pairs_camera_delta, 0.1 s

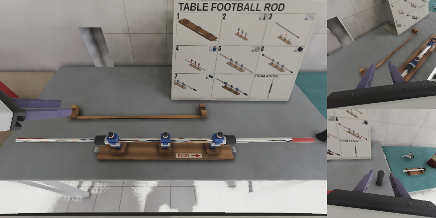R 659 66 482, 22 -27 94, 96 20 -17, 62. L -332 -3 463, 40 -2 92, 82 45 -35, 48. Base. Head 0 52. Camera 1350, 0 -62 -79

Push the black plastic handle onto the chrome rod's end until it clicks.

R: position x=+0 y=+2 z=+5 | head pan=-0.1 tilt=-0.1
